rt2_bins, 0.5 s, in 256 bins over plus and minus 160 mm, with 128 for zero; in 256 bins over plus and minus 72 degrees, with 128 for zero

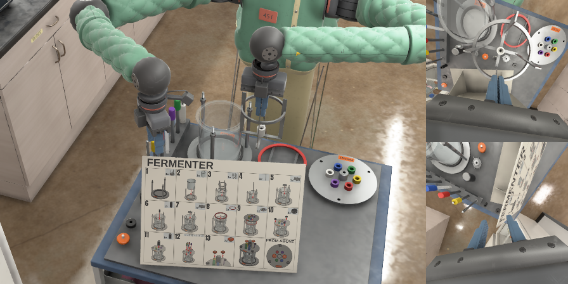R 909 -199 316, 0 0 -100, 77 63 0, 41. L 722 36 327, 1 1 -100, -1 100 1, 2. Base. Camera 1897 184 1304, -71 -17 -68, -25 97 2

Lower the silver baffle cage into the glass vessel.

0 128 127 128 128 128 128 160 88 48 149 128 128 124 255 128 128 128
